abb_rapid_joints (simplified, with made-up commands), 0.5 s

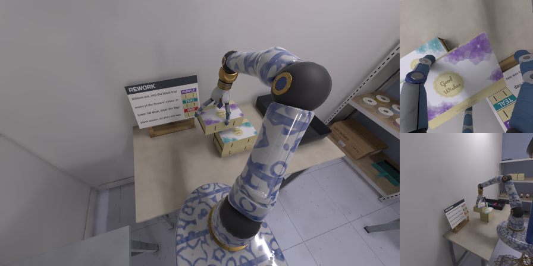R joints 51 28 45 94 -9 69 -39, 497 -94 259, -3 20 -98, 84 54 8, 142, tips 0 -73 150, 83 48 138, -68 46 144. Torso joints 556. Base. Camera 13 129 774, 60 -18 -78, -29 -96 0
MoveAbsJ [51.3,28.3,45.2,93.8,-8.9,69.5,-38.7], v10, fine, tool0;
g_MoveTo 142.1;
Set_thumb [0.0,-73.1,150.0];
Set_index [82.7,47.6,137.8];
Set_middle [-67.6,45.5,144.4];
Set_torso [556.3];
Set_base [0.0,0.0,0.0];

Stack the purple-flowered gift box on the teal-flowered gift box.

MoveAbsJ [51.8,36.3,40.7,80.1,-12.8,76.6,-44.4], v200, fine, tool0;
g_MoveTo 135.9;
Set_thumb [0.0,-61.1,152.6];
Set_index [82.8,47.6,137.8];
Set_middle [-57.3,32.7,148.9];
Set_base [0.1,0.2,0.0];
